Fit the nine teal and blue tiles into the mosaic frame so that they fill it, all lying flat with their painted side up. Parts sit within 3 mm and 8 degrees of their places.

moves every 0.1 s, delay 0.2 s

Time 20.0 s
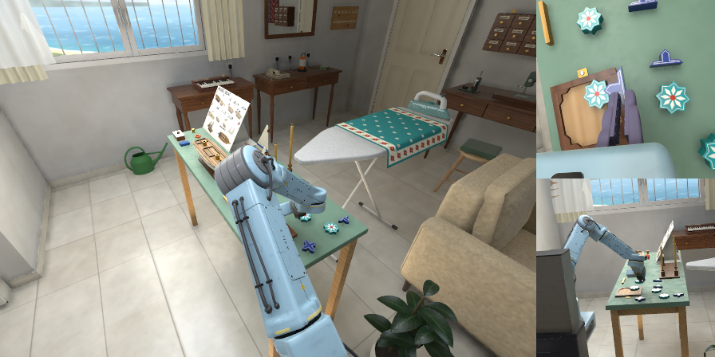C535 R519664430468573560588499548007e491574358

R499513498
R500505500
R501501500
hold
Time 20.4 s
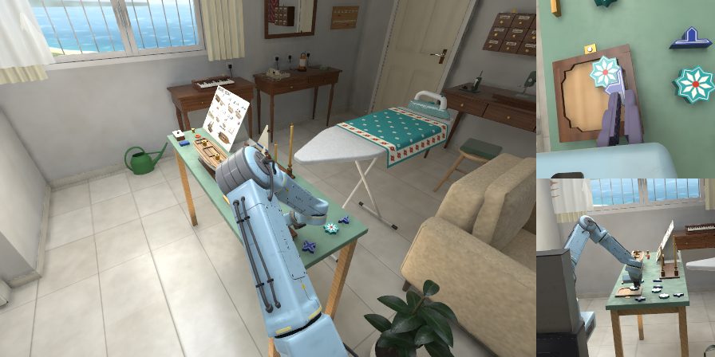C535 R517670423462573557584500555007e491576359

hold
R500501500501500499500
R500503501
R499505501501500499500
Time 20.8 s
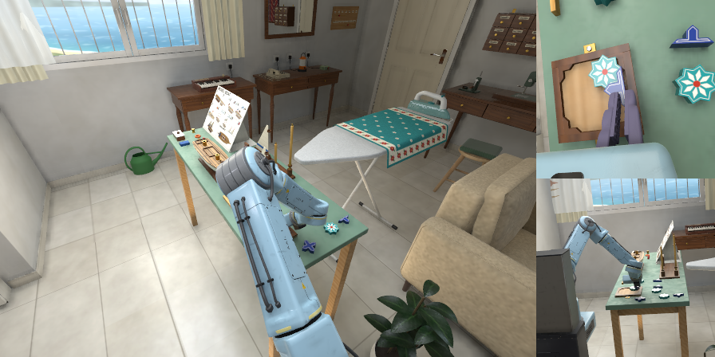C535 R517670423462573557584501554007e491576359

R500506500
R499507499
R500508500
R501508501
